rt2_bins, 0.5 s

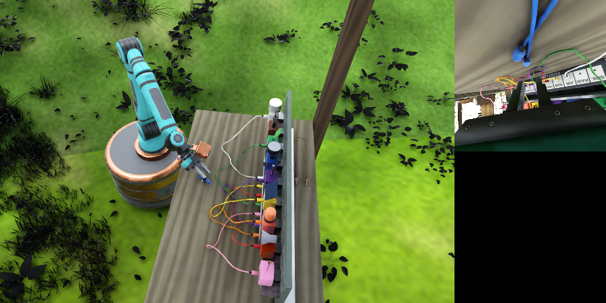R 582 -436 881, 77 -32 -55, 38 93 0, 23. Base. Camera 882 -1327 2198, -13 62 -77, 97 23 2

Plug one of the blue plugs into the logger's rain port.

0 131 128 101 128 127 107 202 128 128 128
